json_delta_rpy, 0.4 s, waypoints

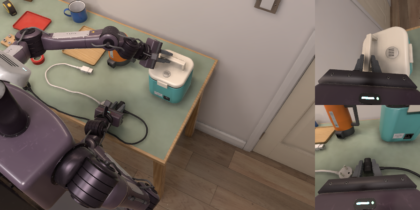R 446 58 32, 84 21 -50, 24 -97 0, 26. L 686 -23 187, 68 -42 -60, -70 -12 -71, 21. Camera -28 -491 1230, 41 30 -86, 60 -80 1

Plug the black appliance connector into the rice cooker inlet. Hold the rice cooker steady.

{"right": {"position": {"x": 17.6, "y": -40.8, "z": 15.9}, "rotation": {"roll": 0.2, "pitch": -0.3, "yaw": -1.4}, "grip": 0.00}, "left": {"position": {"x": 1.2, "y": 0.0, "z": -6.0}, "rotation": {"roll": 0.0, "pitch": -0.1, "yaw": 0.0}, "grip": 0.00}}
